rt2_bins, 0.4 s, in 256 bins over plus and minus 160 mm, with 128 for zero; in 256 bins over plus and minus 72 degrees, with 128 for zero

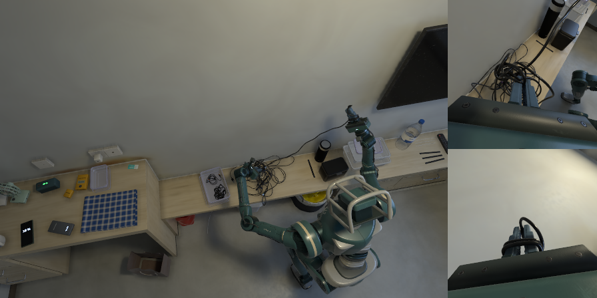R 490 -269 719, 72 27 64, -50 -44 75, 9. L 591 181 243, 16 -73 -67, -97 -22 1, 5. Base. Camera -151 631 1998, 48 -15 -86, -40 -91 -7

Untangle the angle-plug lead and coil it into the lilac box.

0 127 124 131 128 128 128 255 128 128 128 128 128 128 255 128 128 128
